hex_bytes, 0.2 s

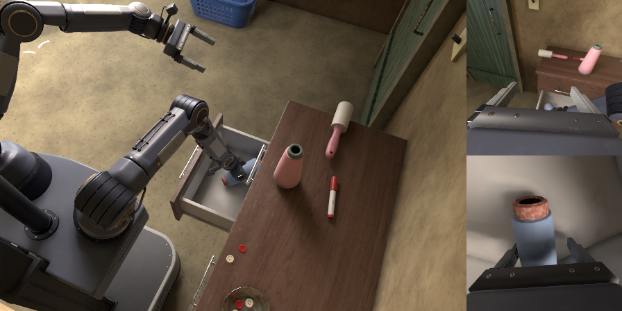R 70 1318 697, 37 91 19, -45 0 89, 94. L -63 788 825, 89 41 -20, -22 0 -98, 110. Camera 1879, 2 86 51, 100 -3 0

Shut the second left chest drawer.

77A8126C5800800800264801800804800800800000
